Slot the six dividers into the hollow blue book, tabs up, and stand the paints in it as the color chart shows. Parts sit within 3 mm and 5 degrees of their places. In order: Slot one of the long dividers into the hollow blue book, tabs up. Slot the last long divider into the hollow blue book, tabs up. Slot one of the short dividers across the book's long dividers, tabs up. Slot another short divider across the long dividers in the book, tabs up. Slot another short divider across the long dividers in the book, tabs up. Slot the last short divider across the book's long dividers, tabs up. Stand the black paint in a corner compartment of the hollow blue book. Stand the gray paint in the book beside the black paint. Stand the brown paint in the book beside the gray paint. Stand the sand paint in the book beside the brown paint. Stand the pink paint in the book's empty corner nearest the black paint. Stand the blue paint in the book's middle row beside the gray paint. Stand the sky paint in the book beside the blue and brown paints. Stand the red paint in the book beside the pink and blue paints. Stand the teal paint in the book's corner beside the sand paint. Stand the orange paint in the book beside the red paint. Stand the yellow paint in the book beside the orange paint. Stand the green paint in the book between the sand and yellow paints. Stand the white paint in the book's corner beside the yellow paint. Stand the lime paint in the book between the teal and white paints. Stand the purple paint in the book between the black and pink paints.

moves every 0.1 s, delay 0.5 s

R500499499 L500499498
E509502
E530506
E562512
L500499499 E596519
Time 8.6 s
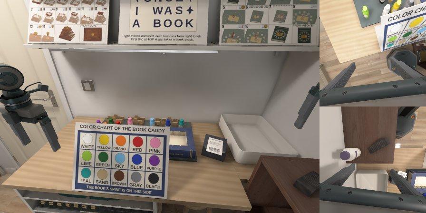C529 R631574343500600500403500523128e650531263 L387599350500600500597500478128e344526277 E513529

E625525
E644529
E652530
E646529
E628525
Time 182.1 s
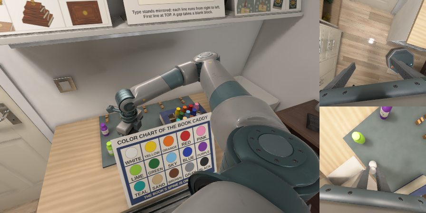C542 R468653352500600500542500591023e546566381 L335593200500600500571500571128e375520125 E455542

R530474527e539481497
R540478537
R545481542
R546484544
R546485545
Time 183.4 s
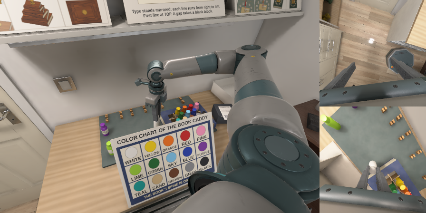C542 R497637381500600500542500591022e579557373 L335592200500600500571500571128e375520125 E455542

R514503512
hold
hold
hold
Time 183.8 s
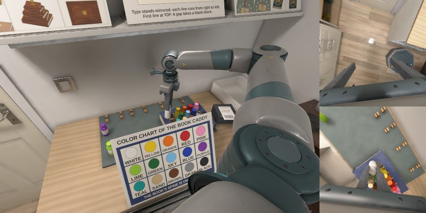C542 R512632396500600500542501591022e591555367 L335593200500600500571500571128e375520125 E455542

hold
hold
hold
R500499498
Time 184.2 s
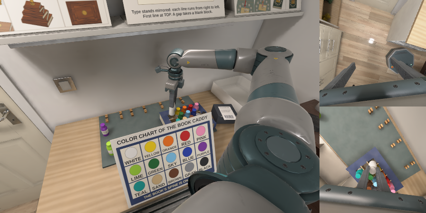C542 R517633400500600500542500591022e594555366 L335593200500600500571500571128e375520125 E455542

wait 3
R501504499
R501511500
R501519500
R501525500
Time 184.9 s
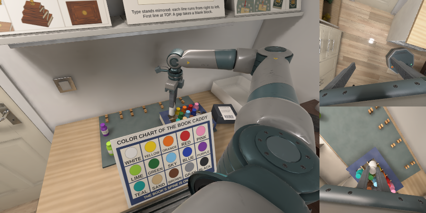C542 R517633400500600500542500591022e594555366 L335593200500600500571500571128e375520125 E455542

R501527499
R501526499
R501519499
R501512499500500500517
R501506499
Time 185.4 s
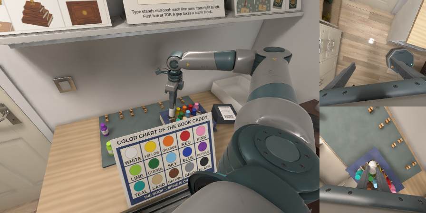C542 R517637400500600500542500591022e594556366 L335593200500600500571500571128e375520125 E455542

hold
hold
R500498499
R500490499
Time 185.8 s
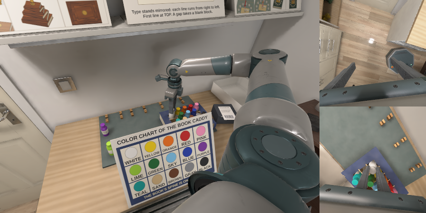C542 R517646400500600500542500591022e592558366 L335593200500600500571500571128e375520125 E455542

R500479499
R497467497
R491460493
R477467483e488491508
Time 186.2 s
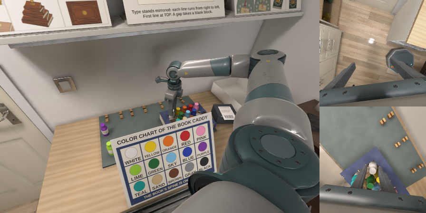C542 R517647400500600500542500591039e592558367 L335593200500600500571500571128e375520125 E455542

R462480474e476493514
R451494467500500500500e465495519
R447501465
R446503464
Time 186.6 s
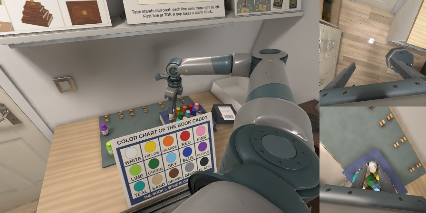C542 R516642400500600500542500591039e593557366 L335593200500600500571500571128e375520125 E455542

R446503463
R447504463
R447504463
R446505463e442503514
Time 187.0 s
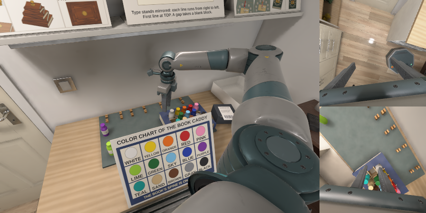C542 R505634393500600500542500591039e586555370 L335593200500600500571500571128e374520125 E455542

R446504463e442501512
R446505463
R447504464
R446503464
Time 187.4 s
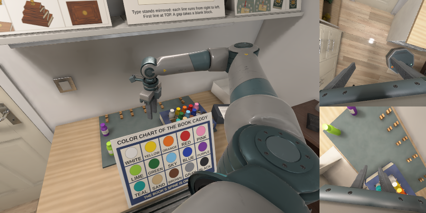C542 R487635381500600500542499591039e571556376 L335593200500600500571500571128e375520125 E455542

R447504464
R447504464e436506496
R450505465e441505494
R460508472e452506493
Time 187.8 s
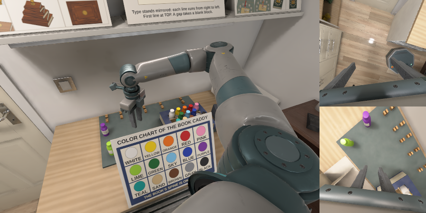C542 R468637368501600500542500591039e551556381 L335593200500600500571500571128e375520125 E455542

R474511481e467508494
R487509491e482507496
Re492504498
R500501499
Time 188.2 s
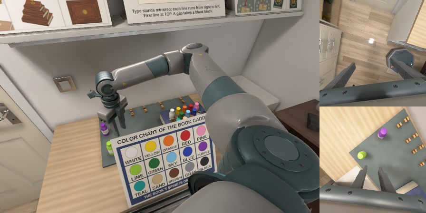C542 R450638356501600500542500591039e530558381 L335592200500600500571500571128e375520125 E455542

hold
hold
hold
hold
